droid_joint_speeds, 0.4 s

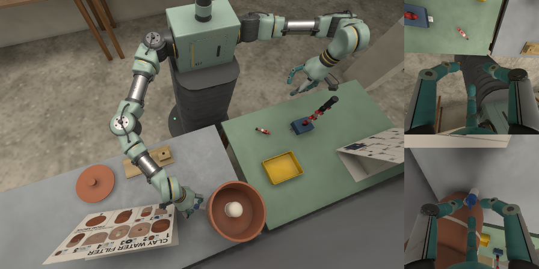R joints 82 35 -85 61 -111 79 31, 682 -241 131, 26 27 -93, -86 49 -10, 38, tips 0 -27 146, 23 13 146, -24 14 147. L joints 111 64 -79 111 -105 130 -40, 385 292 374, -4 -25 -97, 66 -74 16, 52, tips 0 34 147, 29 -17 147, -29 -17 146. Torso joints 326. Base. Camera 721 -236 1008, -36 14 -92, 30 95 3

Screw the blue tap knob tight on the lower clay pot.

[-0.01, -0.02, 0.00, -0.02, 0.00, -0.01, 0.00, 0.71, 0.000, -0.008, 0.000, 0.005, 0.003, 0.000, -0.005, 0.003, -0.003, 0.00, 0.00, 0.00, 0.00, 0.00, 0.00, 0.00, 0.64, 0.000, 0.000, 0.000, 0.000, 0.000, 0.000, 0.000, 0.000, 0.000, 0.000, 0.000, 0.000, 0.000]
